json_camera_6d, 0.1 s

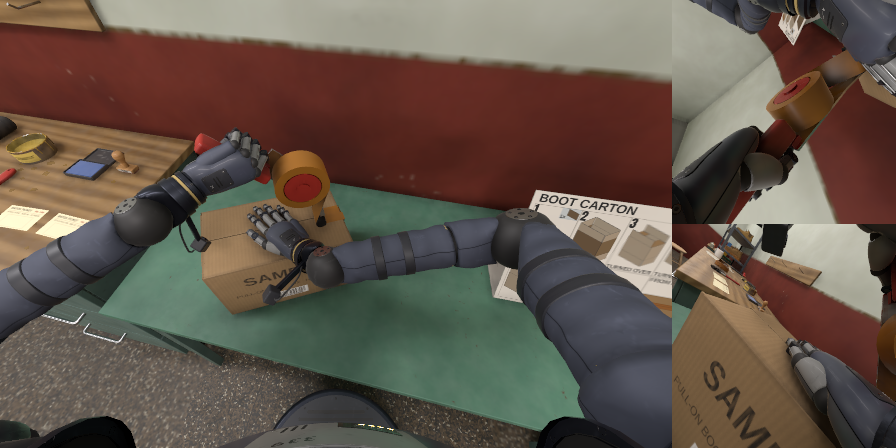R -143 60 654, -27 31 91, -60 -80 9, 28, tips 50 105 74, 27 143 97, 4 153 102, -18 145 98, -40 123 85. L -161 -153 506, 7 -78 62, -98 6 19, 0, tips 38 -68 105, 21 -43 82, 6 -30 81, -7 -26 75, -18 -27 72. Base. Head 0 52. Camera 1462, 0 -62 -79
{"right": {"position": [-0.143, 0.060, 0.654], "rotation": [-0.754, 0.522, -0.399, -0.598, -0.796, 0.088], "gripper": 0.028, "thumb": [0.050, 0.105, 0.074], "index": [0.027, 0.143, 0.097], "middle": [0.004, 0.153, 0.102], "ring": [-0.018, 0.145, 0.098], "little": [-0.040, 0.123, 0.085]}, "left": {"position": [-0.161, -0.153, 0.506], "rotation": [0.184, 0.620, 0.763, -0.980, 0.058, 0.190], "gripper": 0.000, "thumb": [0.038, -0.068, 0.105], "index": [0.021, -0.043, 0.082], "middle": [0.006, -0.030, 0.081], "ring": [-0.007, -0.026, 0.075], "little": [-0.018, -0.027, 0.072]}, "base": [0.000, 0.000, 0.000], "head": [0.000, 0.908]}

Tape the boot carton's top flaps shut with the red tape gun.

{"right": {"position": [-0.136, 0.067, 0.637], "rotation": [-0.758, 0.515, -0.401, -0.602, -0.789, 0.124], "gripper": 0.023, "thumb": [0.055, 0.104, 0.074], "index": [0.028, 0.139, 0.101], "middle": [0.003, 0.147, 0.109], "ring": [-0.018, 0.143, 0.100], "little": [-0.040, 0.123, 0.085]}, "left": {"position": [-0.177, -0.148, 0.507], "rotation": [0.180, 0.622, 0.762, -0.981, 0.056, 0.186], "gripper": 0.000, "thumb": [0.036, -0.075, 0.099], "index": [0.021, -0.042, 0.079], "middle": [0.006, -0.030, 0.081], "ring": [-0.008, -0.026, 0.073], "little": [-0.015, -0.028, 0.069]}, "base": [0.000, 0.000, 0.000], "head": [0.002, 0.906]}
